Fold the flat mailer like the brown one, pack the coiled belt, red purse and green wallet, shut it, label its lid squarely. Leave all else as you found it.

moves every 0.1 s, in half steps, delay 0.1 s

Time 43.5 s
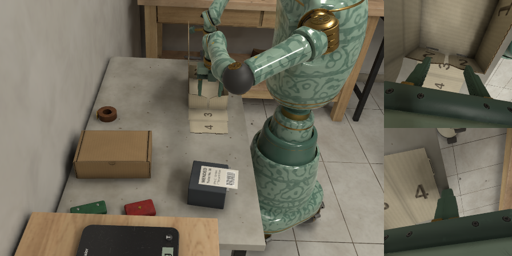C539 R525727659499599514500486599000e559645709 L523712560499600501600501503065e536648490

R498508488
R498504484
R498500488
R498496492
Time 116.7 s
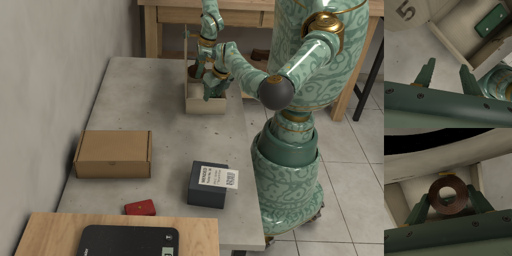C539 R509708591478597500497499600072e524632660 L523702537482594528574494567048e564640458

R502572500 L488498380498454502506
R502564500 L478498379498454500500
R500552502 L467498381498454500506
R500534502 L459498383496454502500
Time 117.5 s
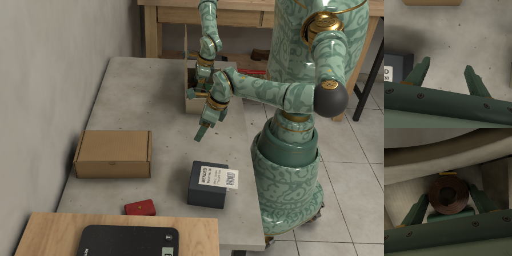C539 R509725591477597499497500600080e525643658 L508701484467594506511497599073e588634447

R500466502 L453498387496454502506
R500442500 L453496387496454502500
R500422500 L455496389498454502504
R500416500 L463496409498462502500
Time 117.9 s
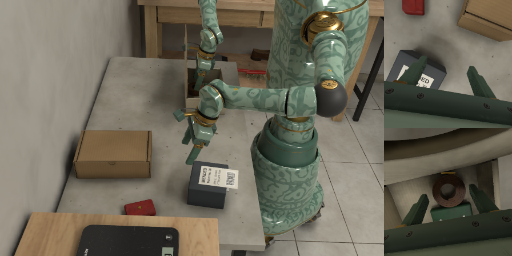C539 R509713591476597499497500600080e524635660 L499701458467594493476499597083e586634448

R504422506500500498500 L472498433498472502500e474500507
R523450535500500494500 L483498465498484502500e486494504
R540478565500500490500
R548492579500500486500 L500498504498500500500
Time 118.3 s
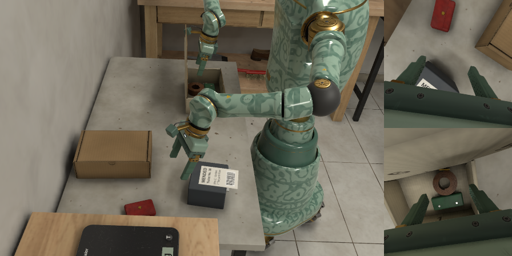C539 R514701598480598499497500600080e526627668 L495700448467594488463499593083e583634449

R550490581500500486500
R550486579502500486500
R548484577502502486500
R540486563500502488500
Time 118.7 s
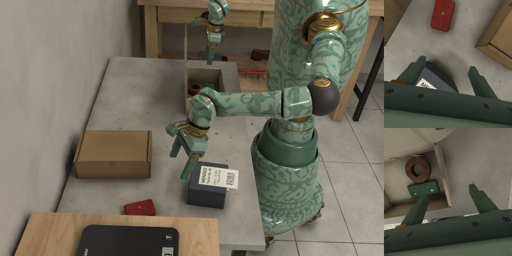C539 R524698616490600499497500600080e534624686 L495700448468594487463500593083e583634449

R529488547500500492500
R515494526
R506500508502500498500
hold
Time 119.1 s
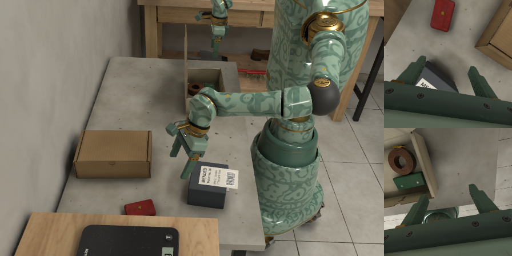C539 R528697622494600499497500600080e539623692 L495700448468594487463500593083e583634449

hold
hold
hold
L500498500
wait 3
L502498500 B502503499
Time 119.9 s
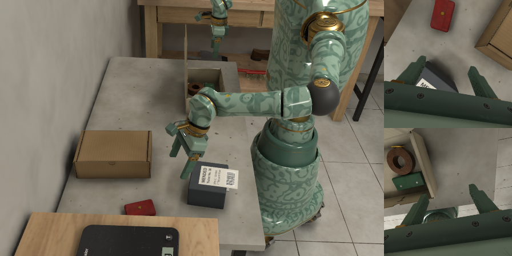C539 R528697622494600500497500600080e539623692 L495700448468594487463500593083e582634449

B506511497
B512522494
B518531492
B521535490
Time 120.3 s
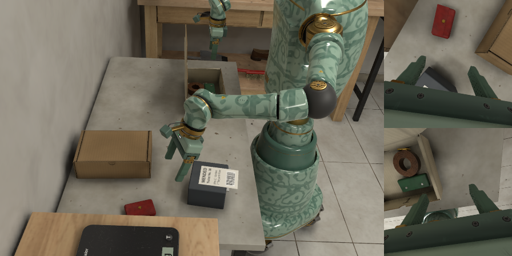C539 R524697615494600500499500600080e536623684 L488700442467594488465500594083e576634441

B520534490
B516529492
B511520495
B505510498
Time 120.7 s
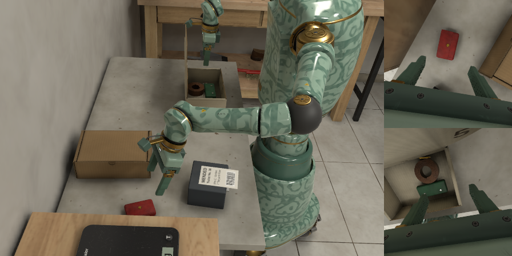C539 R518697604494600500501500600080e531623673 L477701432467594489467500594083e565634429

hold
hold
R502498502
hold
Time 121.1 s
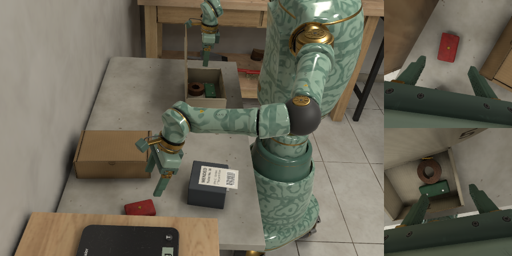C539 R518697604494600500501500600080e531623673 L477700432467594489467500594083e565634428

hold
hold
hold
L494516498
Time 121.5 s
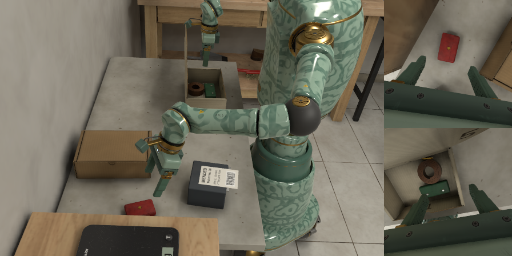C539 R518697604494600500501500600080e531623673 L477700432467594489467500594083e565634428

L486536496
L480552496
L476562494
L476566492
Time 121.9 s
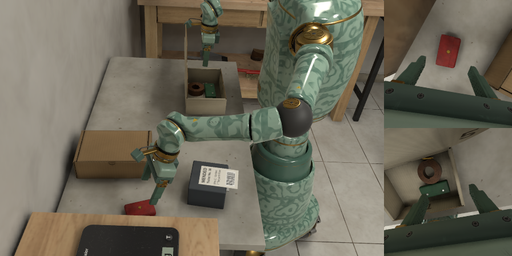C539 R518697604494600500501500600080e531623673 L473711430468594489467500594083e559638431

L476564492
L478556494
L484546496
L490530496
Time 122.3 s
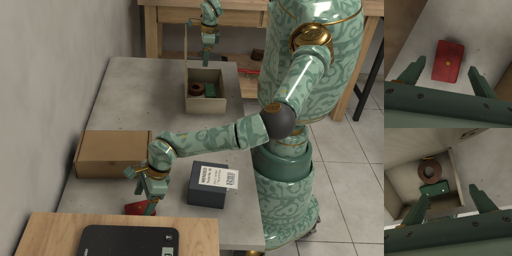C539 R517697604494600500501500600080e531623673 L469724429467594489467500594083e552644435

L494516498500500500463
L498506500
hold
hold
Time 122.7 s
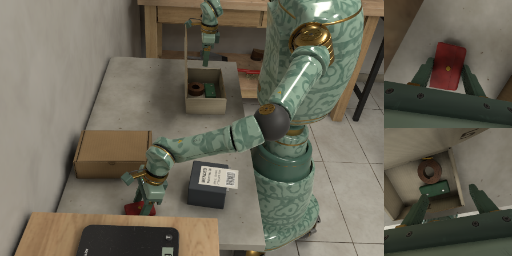C539 R518697604494600500501500600080e531623673 L468726428468594489467500594052e551645437

hold
L500488500
L502472500500500502494
L512450504
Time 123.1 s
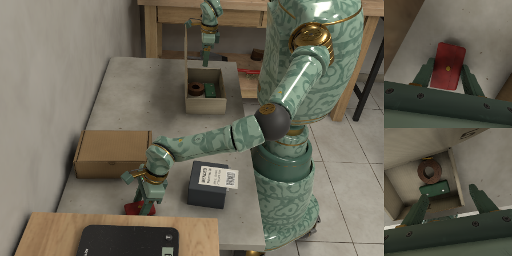C539 R517697604494600500501500600080e531623673 L468724428467594489467500594051e552644436

L522434508
L524432508
L526442514500500498500
L535460550500504498500
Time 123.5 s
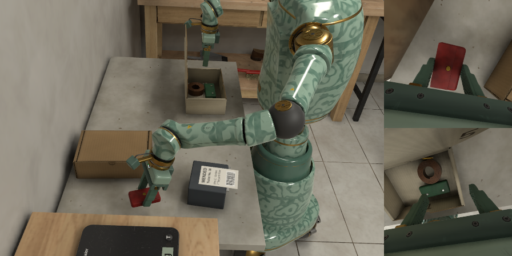C539 R518697604494600500501500600080e531623673 L473710431467594488467500594050e559638431

L545474589500510496500e524480488
L551480605500512496500
L553482609500512496500
L553484609500510496500
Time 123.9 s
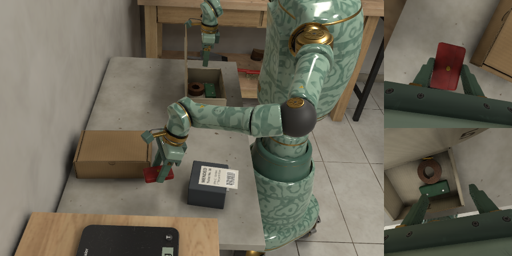C539 R518697604494600500501500600080e531623673 L483705453468594491475501597051e564635429

L553482609500510496500
L553482609500512496500
L551484609500512498500
L551488611500512498500
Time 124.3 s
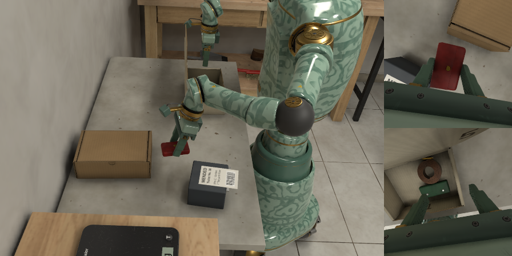C539 R518697604494600500501500600080e531623673 L494702477469595493483501598051e560636430

L551490609500512496500e446500527
L553488611500512496500
L553488611500512496500
L553490609498510496500
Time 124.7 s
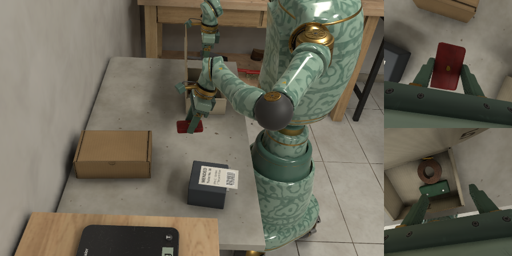C539 R518697604494600500501500600080e531623673 L505699502471596496491502600051e547636438

L551490605498510498500
L541492588500510498500
L531494566502508498500
L518496534
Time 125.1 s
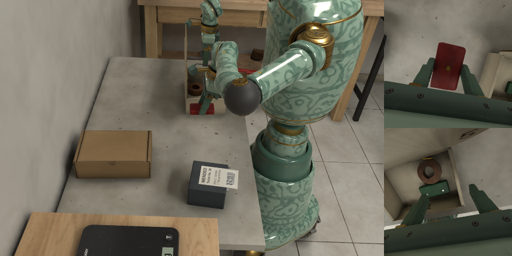C539 R517697604494600500501500600080e531623673 L514698522472596497498502600051e531636452

hold
hold
hold
hold
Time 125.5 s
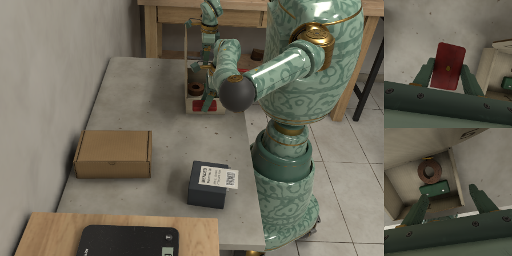C539 R518697604494600500501500600080e531623673 L515698523472596498498502600051e530636453

B497494502
B492484505
B487475507
B483469508
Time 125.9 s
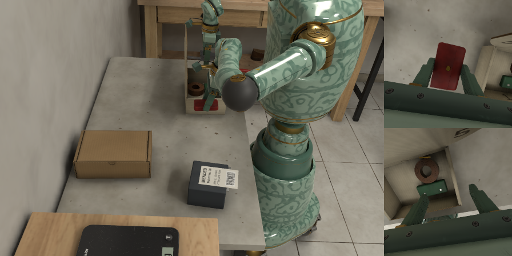C539 R520697608494600500500500600080e533623678 L518698527473596498497502600051e535636458

L502498504 B482466510
B483467510
B485472508
B489480505
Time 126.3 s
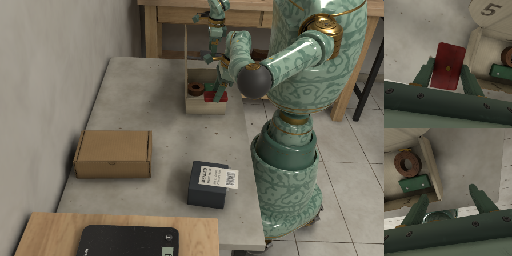C539 R527697621494600500497500600080e537623690 L527698540472596496494502600051e545636470

B495491503
hold
hold
hold
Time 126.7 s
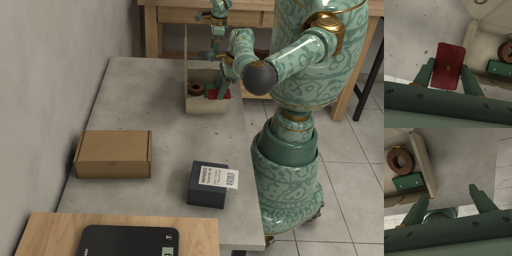C539 R527697622494600500496500600080e538623692 L528698541473596497494502600051e547636472

hold
hold
hold
R494488498488510490495 L502486504
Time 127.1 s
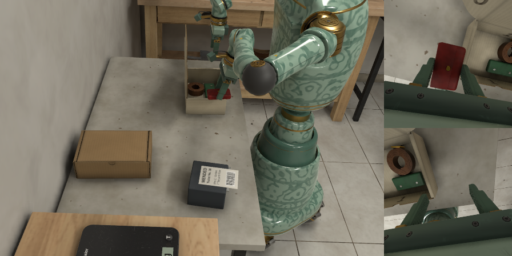C539 R528697622494600500496500600080e538623692 L529698541473596496494502600051e547636472

R488478498477522479485 L499480516
R484466497467534469500 L487508542500500502500
R478458495459542459490 L472540565502500506500
R472454493453544456500 L453528578504502508500
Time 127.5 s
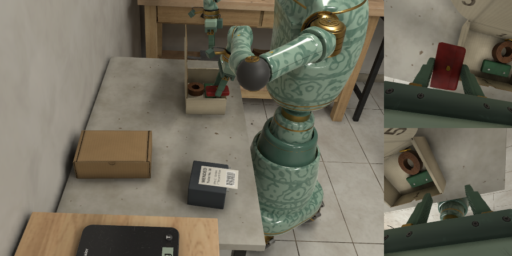C539 R524690621514596475523521595055e545625700 L525700550471596496493502600051e541637480

R470450493451544456491 L439504584504502508500
R470448495453544456500 L439506578
R468448495453546456493 L448524564502500504500
R468452491455542458500 L469544537504500504500
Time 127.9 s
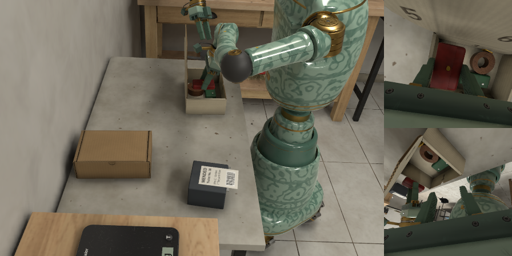C539 R517678620527572436562538569039e552629707 L513703566468595498494500600051e533641496

R466458487457538459500e518546511 L490558514
R469466485463534461500e516580503 L500556502
R470474487467528465500e518602495 L500548500
R472478489469526467500e518604487 L500544500
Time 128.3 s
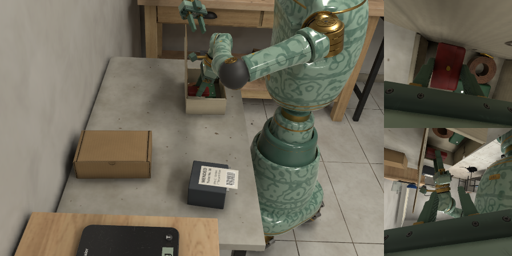C539 R509670618524542412587531539039e556644707 L511715568466594499494499600051e534650498

R465478485463530461497e521608475 L500546498
R457478478458534455500e523608465 L502546498
R461482483461532459500e523590467 L502534500
R468486489469524467500e519564473 L500520500500500502510
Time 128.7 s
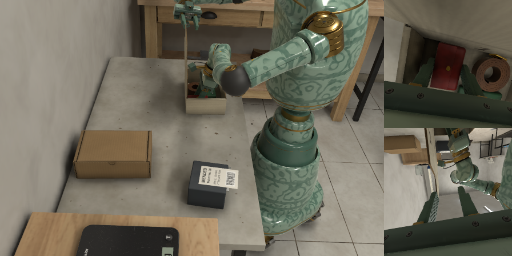C539 R500666615509510401599509510039e560666701 L511725567466594499494499600051e536656499

R482490491481514481500e513536482 L500508500500500500508
R494498496492506494500 L502502500
R500500498
hold
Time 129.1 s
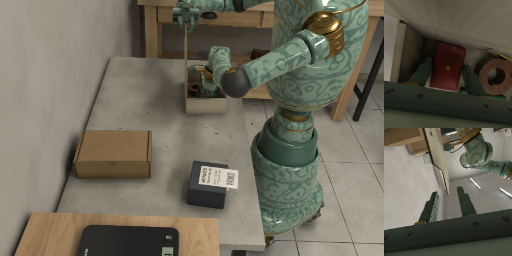C539 R498665614503500400600501503036e562670699 L511726567466594499494499600059e536657499

hold
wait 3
R501498484500500498497e494510488 L500484500
R497498470500500496495e491522476 L500464500
R497500466e491524472 L502440500
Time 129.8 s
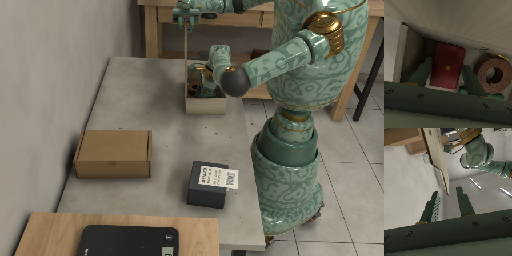C539 R497665610503500400600499503031e561673696 L511722568466594499494499600059e536654499

R497500466500500496491e491524472 L502422500
R499498466e493526470 L502416500
R501500470500500498478e495524472 L504420494502500500488
R501500482e499514482 L525438463520502495500
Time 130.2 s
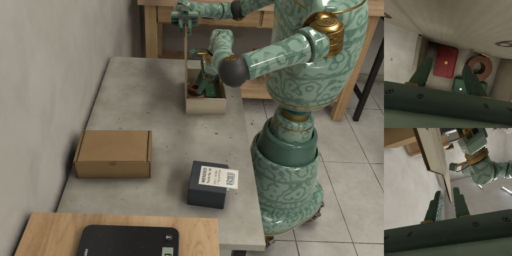C539 R497665603503500400600497503002e559678690 L511705567466594500494498600059e533643496

R502500492502502502500 L546456434536510491482
R506502494502502512500 L541454423532530493500
R510506498499500526500 L524446429520552497500
R512508502500500546500 L500444448506566502500
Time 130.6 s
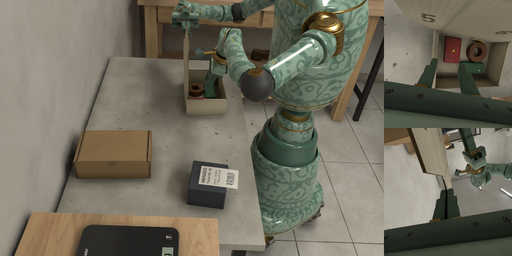C539 R498665602503500400600507503002e560680689 L519693552473593527516477596041e552641468

R518510503500500566500 L483446463494572508500
R522514503499500586500 L475448471488574512500
R522520503499500600500 L473450473488574514500
R520526503498500608500e529546459 L469450473490576514500
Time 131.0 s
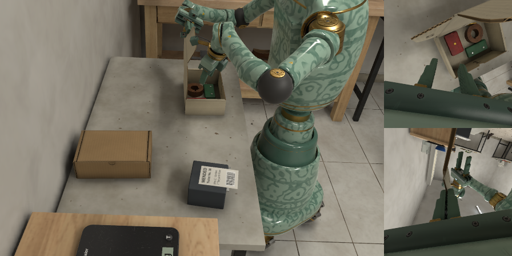C539 R503667602502500400577564502002e566687685 L515681545482593533566486573041e557635463

R516530503498498608500e528546451 L463456477492574512500
R512532502498498610500 L451464482496576510500
R506534502498500604500 L444472490500574508500
R500528502499500588500 L450478494502560506500
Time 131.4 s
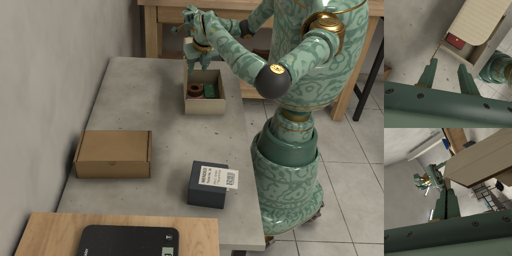C539 R506673603503499400507600499002e571695674 L504673540495593537596495526041e553634466

R498522502502500566512 L460486497504544504500
R500508502503500526500e502506486 L478494499502524502500
R502494508502500488509
R501486526501500460500
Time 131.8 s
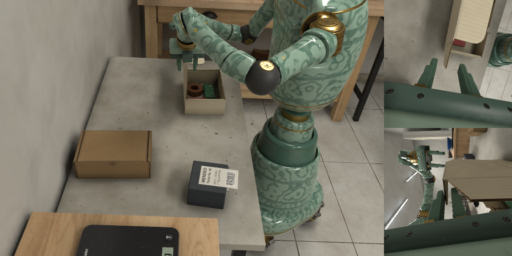C539 R505674603503500400484599500024e572697671 L499671540502592538600496505041e549634470

R501482542506498452506
R503482542518484489500
R505480536527470533506
R507482532532462553500
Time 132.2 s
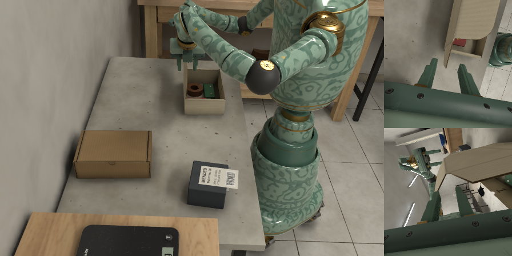C539 R506671612514512402491599511036e565688682 L499671540501592538600496506041e549634470

R505484530534460557503e435438522
R501488526532460559500e438442510
R495496520532460557500e444444504
R489500516534462557500e448446498
